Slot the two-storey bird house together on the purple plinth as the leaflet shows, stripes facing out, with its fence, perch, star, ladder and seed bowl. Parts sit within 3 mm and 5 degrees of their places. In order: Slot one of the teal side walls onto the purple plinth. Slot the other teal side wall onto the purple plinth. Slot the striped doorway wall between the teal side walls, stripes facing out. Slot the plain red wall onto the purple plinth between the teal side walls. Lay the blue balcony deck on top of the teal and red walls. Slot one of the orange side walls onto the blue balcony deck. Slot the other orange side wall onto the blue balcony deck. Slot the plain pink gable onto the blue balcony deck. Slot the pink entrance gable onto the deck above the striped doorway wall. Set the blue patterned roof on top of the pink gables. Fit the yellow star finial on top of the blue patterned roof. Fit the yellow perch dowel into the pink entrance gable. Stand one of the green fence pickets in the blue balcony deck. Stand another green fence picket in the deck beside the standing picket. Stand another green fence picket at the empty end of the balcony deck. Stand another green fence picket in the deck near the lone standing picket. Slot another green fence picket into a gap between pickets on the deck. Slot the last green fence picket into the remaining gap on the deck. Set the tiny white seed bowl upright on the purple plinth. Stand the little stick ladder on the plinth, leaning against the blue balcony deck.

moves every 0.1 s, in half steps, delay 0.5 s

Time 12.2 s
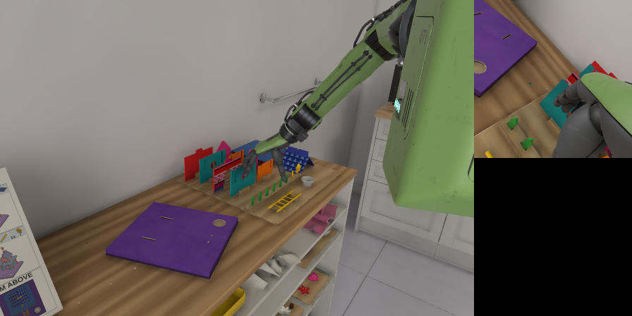C523 R524614484500600500403500524096t515488623i521606624m504606625r487607622e587510455

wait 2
Ri501500500r500489501
Ri502500500m501500500r500458494
Ri502500500m502500500r502437467
Rm502500500r503450448
Rr502479458
Rr501496480
Rr500499493
Rr500500495
R500494500r500501496
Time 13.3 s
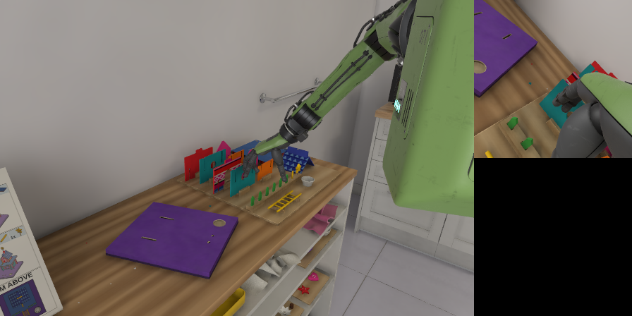C523 R524614484500600500403500524096t515488623i523605624m505606625r488562613e587510455

R500482500e500482500
R500470498e500470500
R500466498e500468500
R502476498e500478500
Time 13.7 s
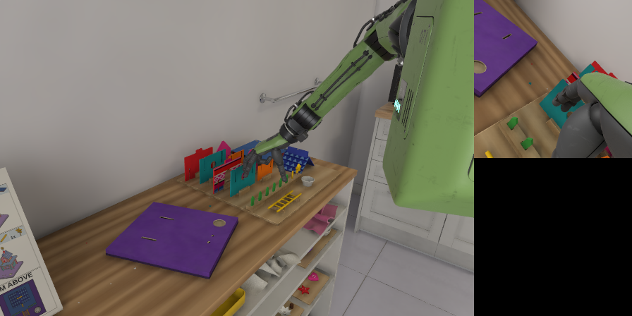C523 R524614484500600500403500524096t515488623i523606624m506606625r490539570e587510455

hold
hold
hold
R498500500
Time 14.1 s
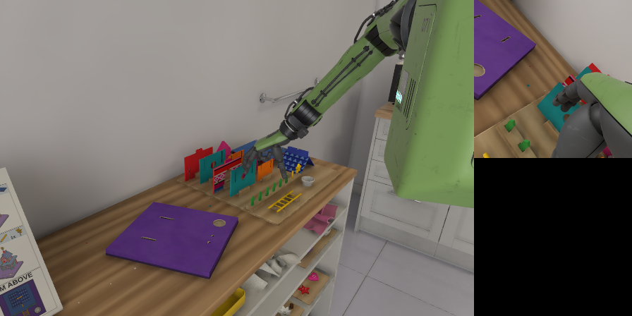C523 R524610484500600500403500524096t515488623i523606624m506606625r490540566e586506455

hold
R495494507500504500500t500508501i500489501m500492500
R486486518500514498500t500512501i500485501m500488500
R474478532500524498500t500512501i501487500m500488500
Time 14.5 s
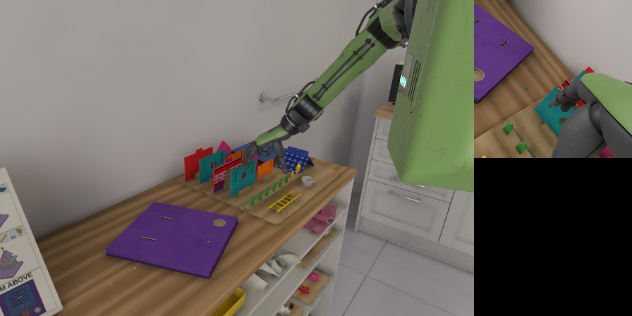C523 R525607484500600500403500524096t515488623i523606624m506606625r490540566e587503455

R463470541500532498500t500512500i501489500m500488500
R456462546502536500500t500513500i500488500m500488500
R449458543503538504500t500512500i500488500m500488500
R454462534503532506500t500512500i500488500m500488500
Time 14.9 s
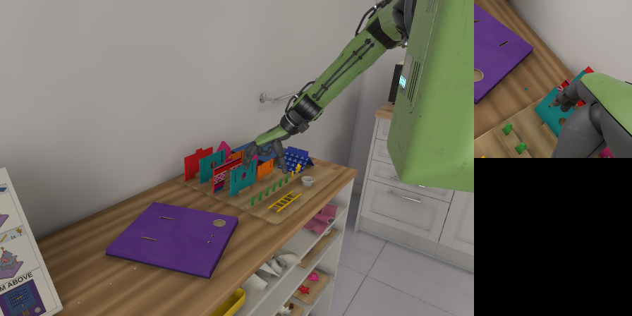C523 R524607485500600500403500526096t515490624i523602625m506604625r490540566e586503455

R465470525503522506500t500511500i500488500m500488500
R480482515503514504500t500510500i500488500m500488500
R493492505t500509500i500495500m500488500
Rt500510500i500495500m500495500
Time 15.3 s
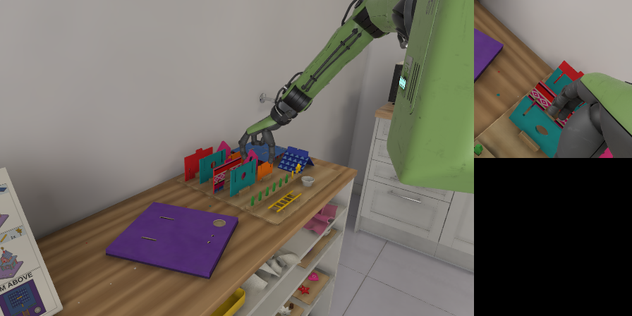C523 R517601493501600500411501546065t515506624i524584625m506588625r490540566e577496457

Rt500503500m500495500
Rt500504500i500497500
R500504500t500504499i500497499m500497499
R500516500t500502500i500499500m500499500e502516500
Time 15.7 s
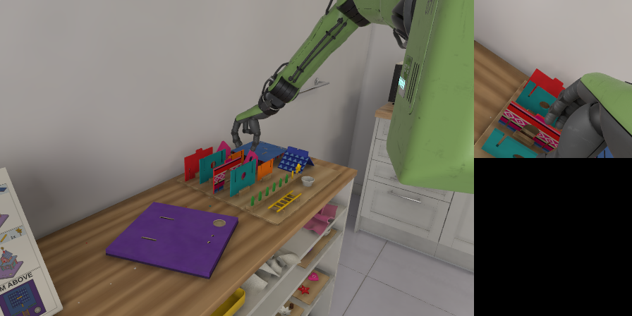C523 R509595499497600502421497561035t515520624i524569626m506572625r490540566e568492457

R500530500t500504499i499498499m500497499e502532500
R498540500t500500501i500501500m501500500e500540500
R498540500e500542500
R498530500t500499500m500501500e500532500
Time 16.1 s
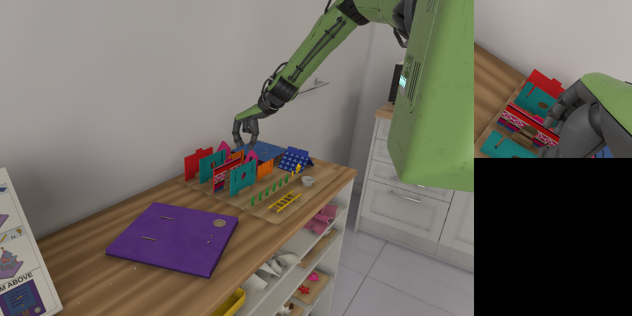C523 R509594499497600502422497562022t515527625i524564626m506564626r490540566e568491457

R500512500
hold
hold
hold
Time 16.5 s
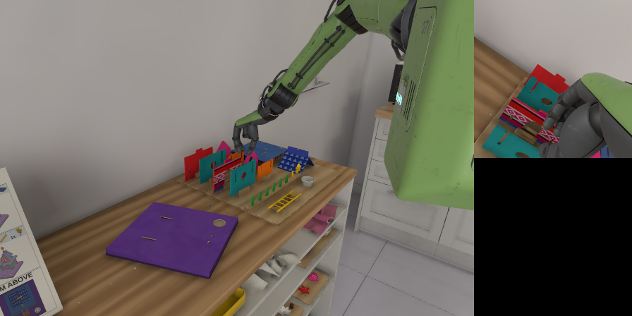C523 R509600499497600502421497562016t515531624i523562625m506562625r490540566e568497457

hold
R500498500
R498498502502500502500
R498498502
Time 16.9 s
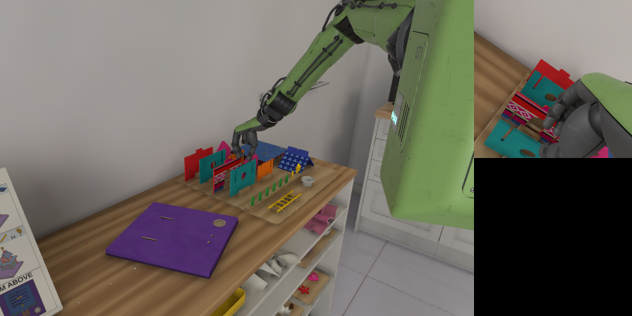C523 R509604499497600502421497562018t515530624i524563625m506563625r490540566e568501457

hold
hold
hold
R500504498
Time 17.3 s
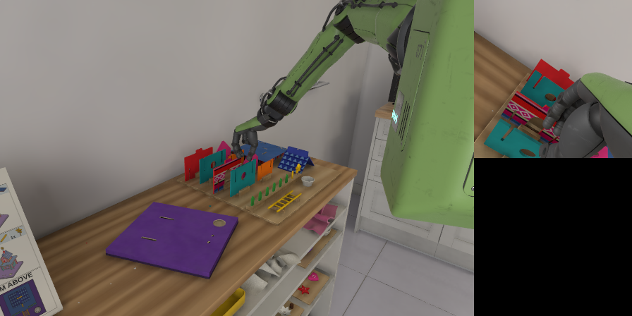C523 R509604499497600502421497562018t515530624i524563625m506563625r490540566e568501457

R500516498e498516500
R500534500e498532500
R500544500e498542500
R498544502e498544500
R498532500e498532500
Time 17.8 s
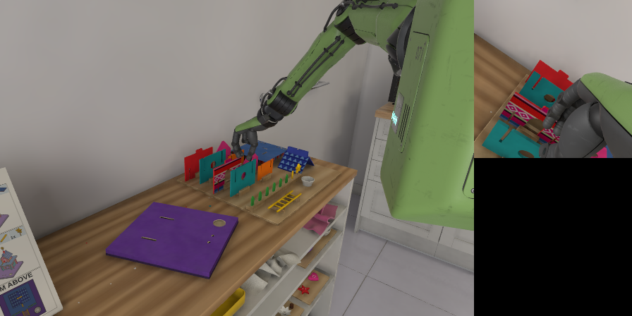C523 R508604500496600503421495562018t515530624i524563625m506563625r490540566e569501457

R500514500
hold
hold
hold
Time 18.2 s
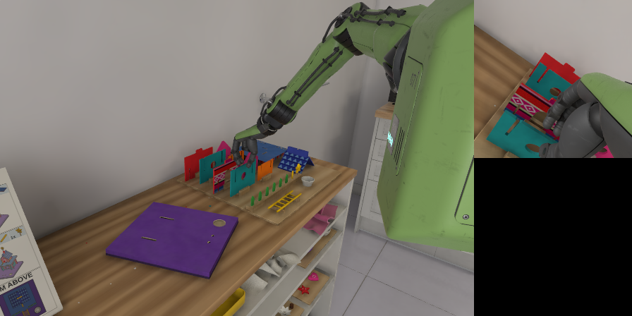C523 R509611499497600503422496562018t515530624i524563625m506563625r490540566e569507457

hold
Rt500504500i500497500m500497500
Ri500496500m500496500
Rt500504500m500496500
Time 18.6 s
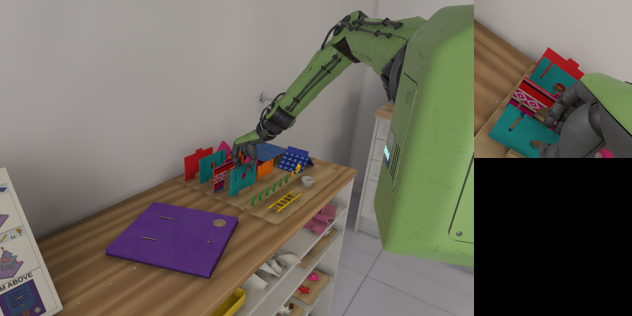C523 R509614500497600503422496562018t515530624i524563625m506563625r490540566e569512457

Rt500504500i500496500m500496500
Ri500496500m500496500
Rt500504500i500496500m500496500
Rt500504500i500496500m500496500
Rt500504500i500496500m500496500
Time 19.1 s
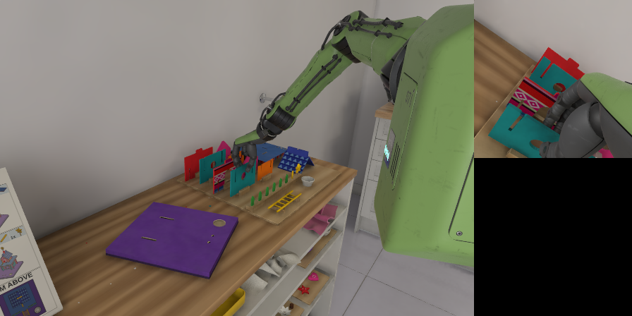C523 R509614500497600503422496562013t515533624i524561625m506561625r490540566e569511457

Rt500499500i500495500m500501500
Rt500503499i499499499m500499499
Rt501508497i499498498m500497498r500500498
Rt501514496i499497498m500495498r500500497
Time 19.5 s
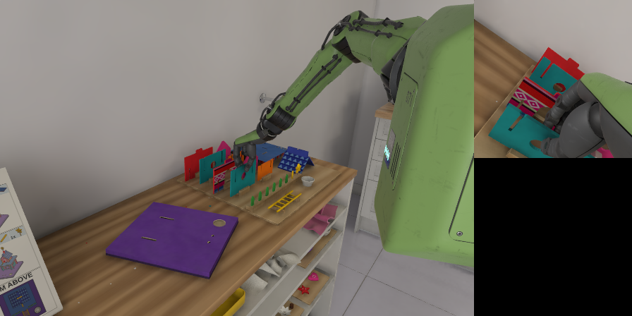C523 R509614499497600503422496562004t515537624i524556625m506556625r490540566e569512457

Rt501512496r500500497
Rm499495498r500500497
Ri498494498r500500497
Rm499494497r500500497
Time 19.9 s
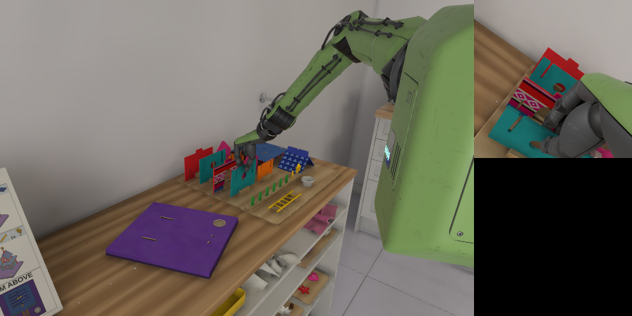C523 R509614499497600503422496562002t515537625i524553626m506555625r490540566e569511457

Rr500500497
R500498500
R500490500i499495498r500501497e498490500
R500474500e498474500
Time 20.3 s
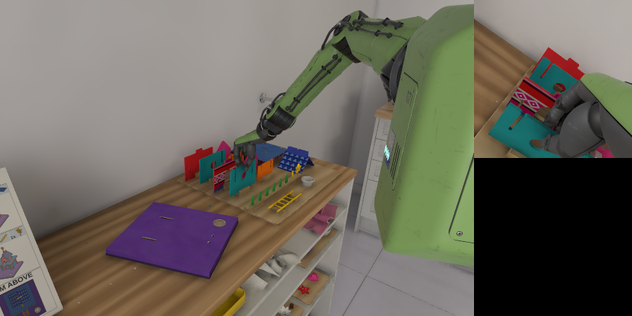C523 R509614499497600503422496562000t515540624i524555625m507555625r490540563e569511457

R500464498e498464500
R499466496m500495498r500501499e500466500
R500480498e500480500
hold
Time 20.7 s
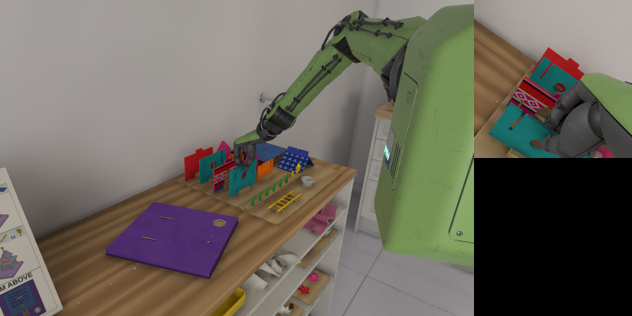C523 R509614499496600503421496562000t515540624i523554625m506554625r490540559e569512457

hold
hold
hold
R500498498
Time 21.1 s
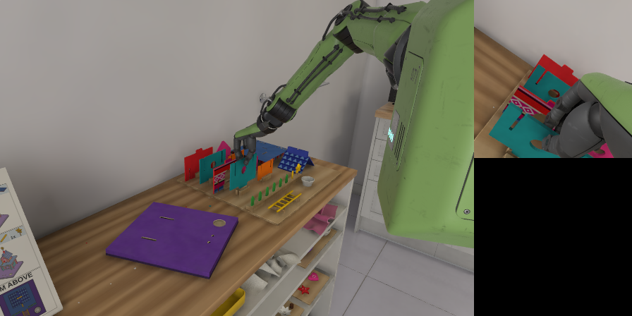C523 R509608499497600503421496562000t515540624i523554625m506554625r490542557e569505457

R500492498e498492500
R500480500e498480500
R500472500e500470500
R502472498e500472500
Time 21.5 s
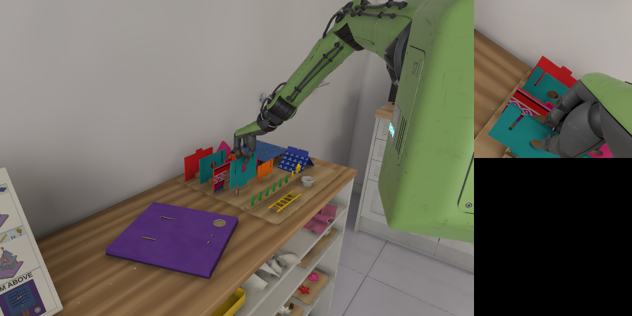C523 R509607500496600503421496562000t515540624i523554625m506554625r490542556e569505457

hold
hold
hold
hold
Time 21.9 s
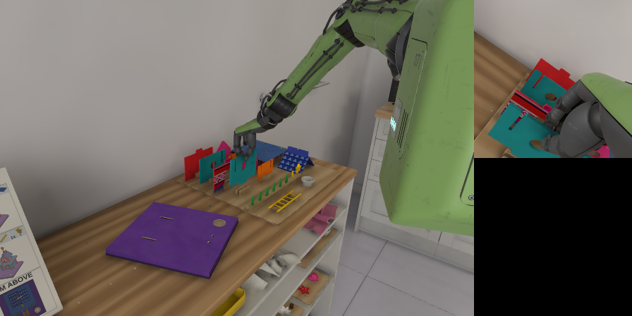C523 R508605500497600503421496562000t515540624i523554625m506554625r490542556e569503457

R498498500
R498496500500498500500
R487482506498492500500
R472464514494484501500
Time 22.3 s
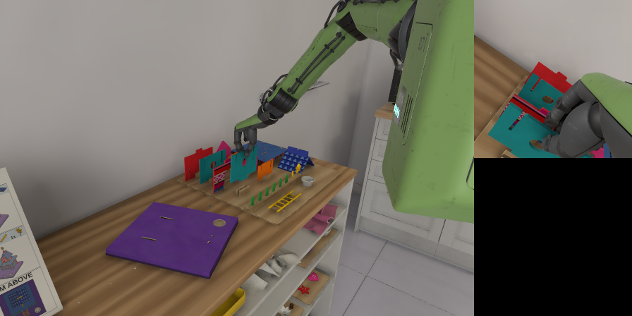C523 R509602499497600503421496562000t515540624i523554625m506554625r490542556e569499457

R460440519492474503500
R454422520490468503500
R458410516490466503500
R463402511492466501500
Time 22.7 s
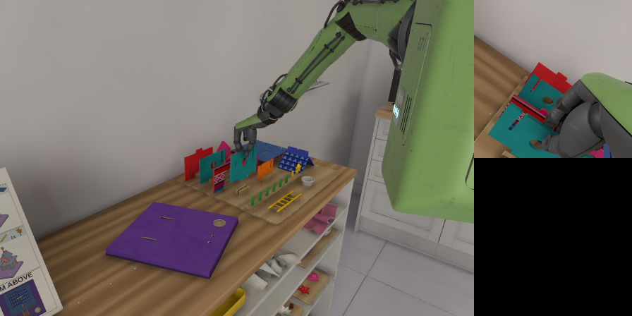C523 R508601500497600502421496561000t515540624i523554625m506554625r490542556e569499457

R471398508492466503500
R478396501492466503500
R485396496492466501500
R491394493494468501500
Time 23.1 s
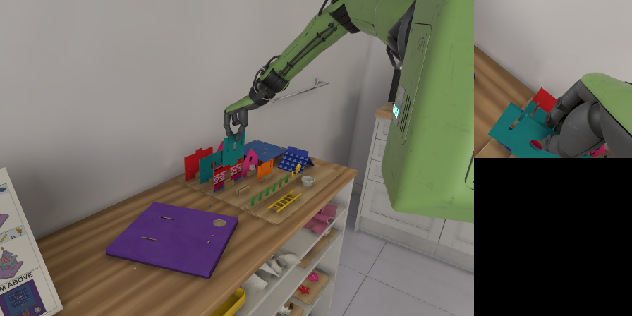C523 R499588503495600495410497544000t515540624i523554625m506554625r490542556e565495457

R497394490494470501500
R504398485494470501500
R506420485496476501500
R507444489498484500500
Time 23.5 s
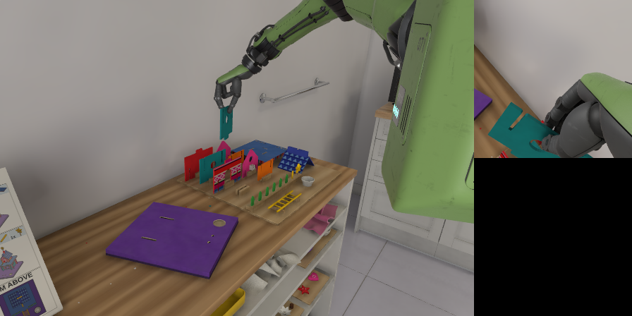C523 R494566504495599489402498520000t515540624i523554625m506554625r490542556e560489456

R503472494498492500500
Rt501509497i499496499m499494497r500501500
hold
hold
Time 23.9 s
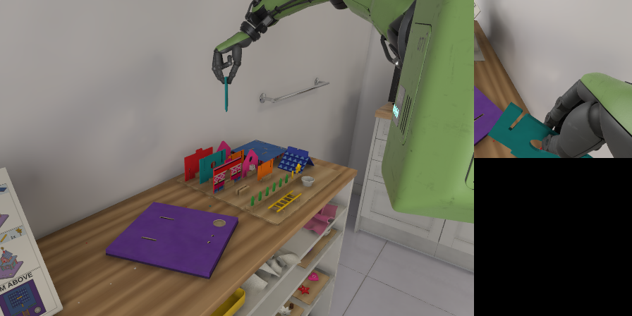C523 R493544502498599485400497498000t515540624i523554625m506554625r490542556e556483454

hold
B500500504
B501500511
B502500521
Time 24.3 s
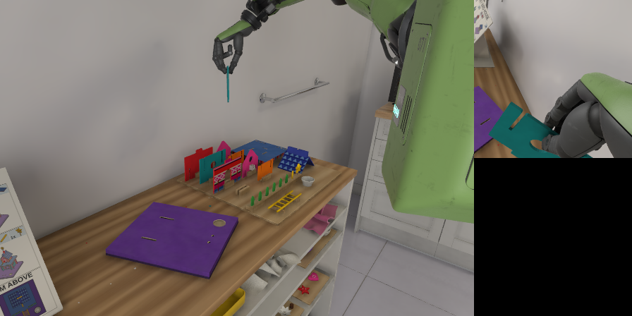C523 R494538501498599484400497493000t515540624i523555625m506554625r490543556e555481453

R496500499 B503500529
B504500538
R496498497 B505500545
B506500553
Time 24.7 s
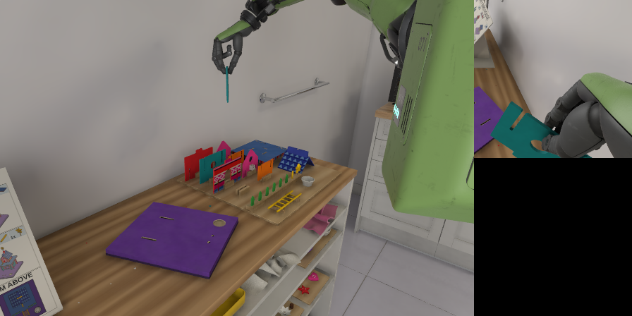C523 R493538501498599484400497492000t515539624i523555626m506554625r490543556e555481453

B507500559
R497500496 B507500565
B507500570
B508501574
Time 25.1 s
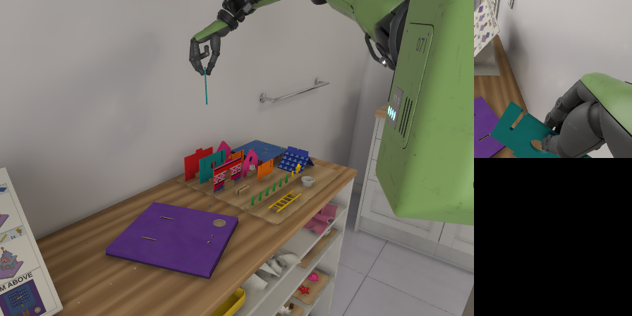C523 R475539492500599484402497483000t515539624i523555626m506554625r490543556e544481451

Rt500509497i499495498m500495498 B509501578
B509501581
B509501583
R500498498 B509501583
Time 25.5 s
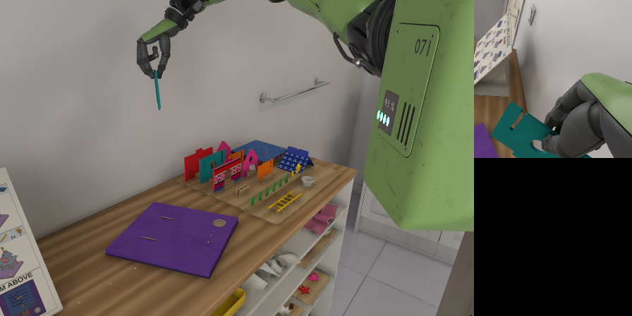C523 R444539472503599484406497465000t515539624i523555626m506554625r490543556e520481444

B509501582
R502498498 B508501581
B508501580
B508501577
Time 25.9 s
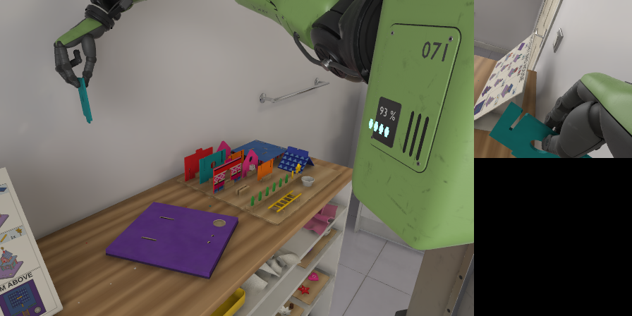C523 R409539437507599485417497444000t515539624i523554625m506554625r490543556e490481429

B508501572
B508501567
B507501562
R502498502 B506501555
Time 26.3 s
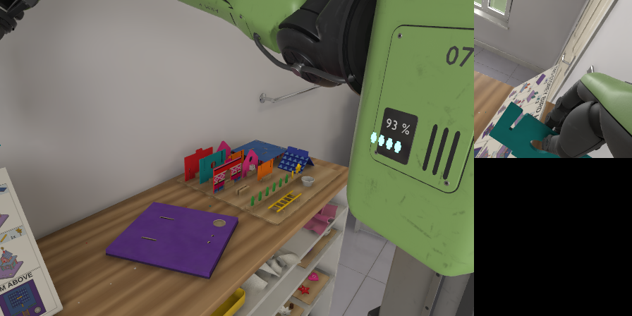C523 R384539393510599487434497425000t515539624i523554625m506554625r490543556e464481405

B505500548
R503498504 B504500541
B503500533
R501500504 B503500525
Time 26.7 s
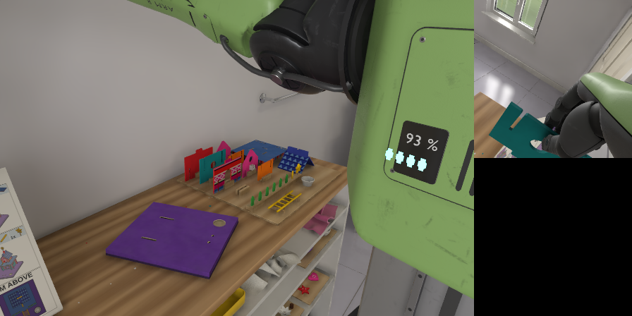C523 R370538351513599490451497413000t515539624i523554625m506554625r490543556e446481379

B502500516
R501500504 B500500508
B496500502
B488500500
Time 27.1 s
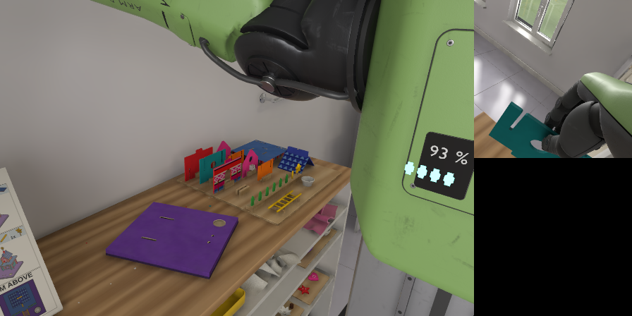C523 R367538323514599491464497407000t515539624i523554625m506554625r490543556e437481360

B478500500
B467500500
B458500501
B450500501
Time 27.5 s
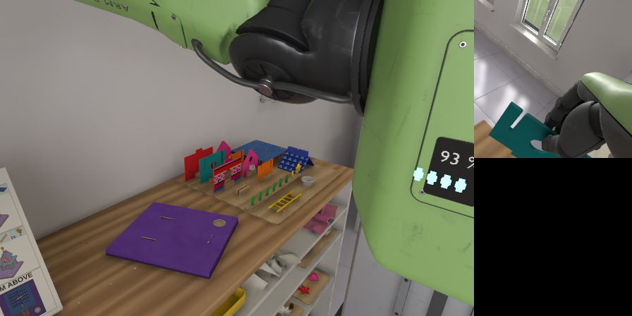C523 R367539315514599492468497405000t515539624i523554625m506554625r490543556e435481353

B444500501
B439500500
B435500500
B432500500
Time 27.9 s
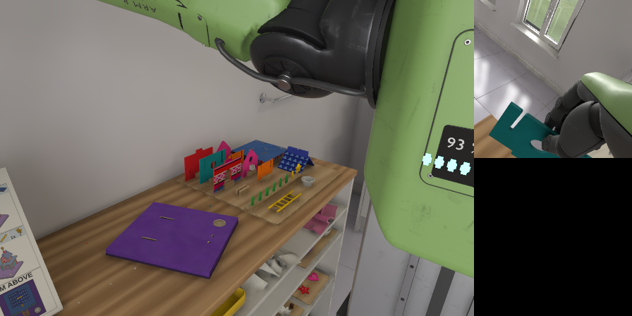C523 R373539324514599492467497406000t515539624i523554625m506554625r490543556e440481360

B431500500
B432500500
B435500500
B439500500
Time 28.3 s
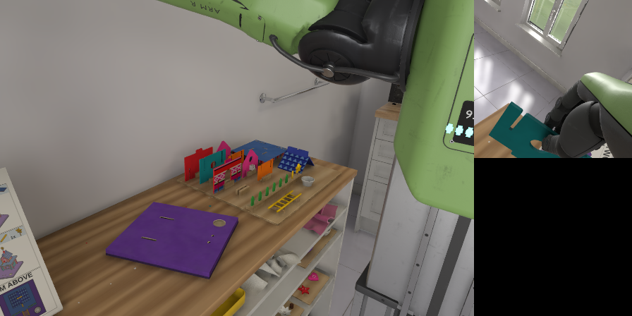C523 R388539344514599492467497406000t515539624i523554625m506554625r490543556e455481379

B444500500
Rt499509497m500494497 B451500500
B459500500
B468500500
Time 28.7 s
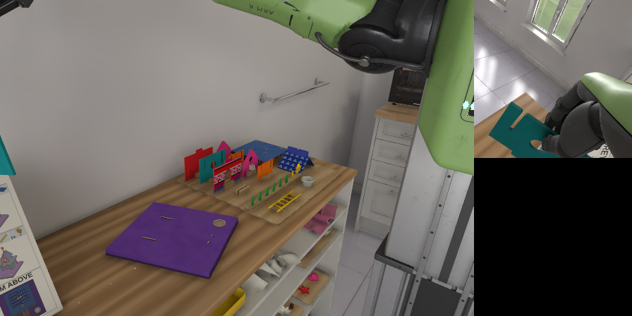C523 R407538368514599492467497406000t515539624i523554625m506554625r490543556e473481402

B478500500
B489500500
hold
hold
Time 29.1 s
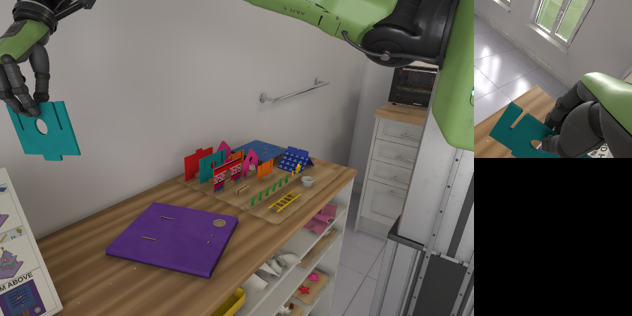C523 R421538387514599492467497406000t515539624i523554625m506554625r490543556e488481422

hold
hold
hold
hold
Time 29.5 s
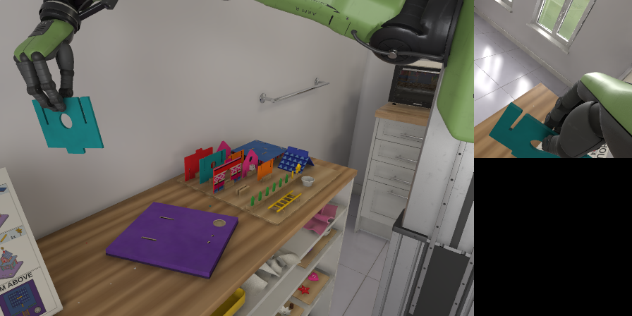C523 R426538393514599492467497406000t515539624i523554625m507554625r490543556e494481430

hold
hold
hold
hold
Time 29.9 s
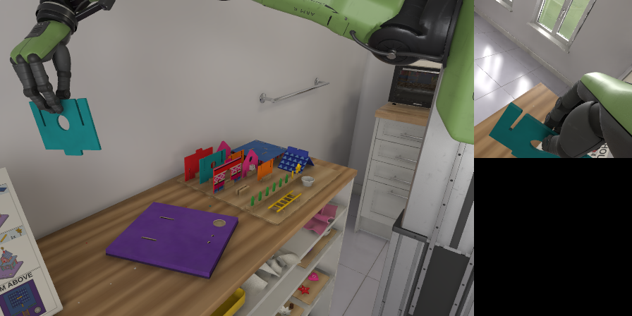C523 R425539392514599492467497406000t515539624i523554625m507554625r490543556e494481430

R504522514500498502500
R503550526
R505574540499498504500
R510586547499496506500
